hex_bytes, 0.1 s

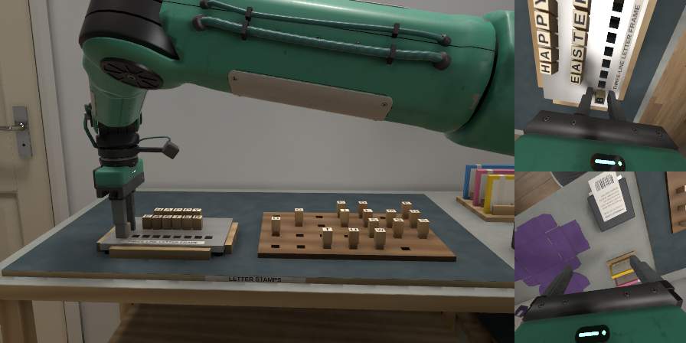R 620 74 780, 0 100 0, -95 0 30, 110. L -244 270 741, 1 100 1, -6 1 -100, 29. Base. Camera 320, 0 22 98, 100 1 0

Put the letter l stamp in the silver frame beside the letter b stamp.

8008008008008008000008017FE78D800800800BCC800800800
